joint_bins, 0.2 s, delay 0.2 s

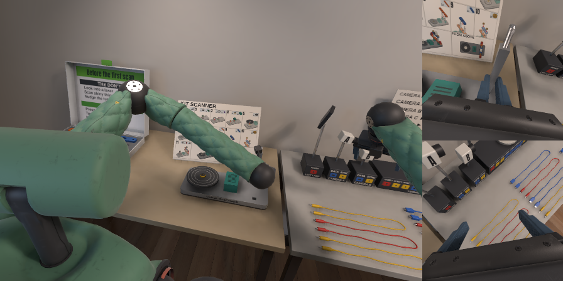R joints 116 85 -90 107 -108 102 -135, 653 -711 255, 32 -35 -88, -53 -84 14, 110. L joints 113 -7 -107 102 51 -89 116, 689 -327 110, 86 1 -50, 1 -100 0, 13. Torso joints 478. Base. Camera -105 -267 679, 85 16 -50, 21 -98 6

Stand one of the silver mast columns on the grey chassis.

128 128 128 128 128 128 128 255 127 128 127 128 127 128 129 19 128 128 128 128
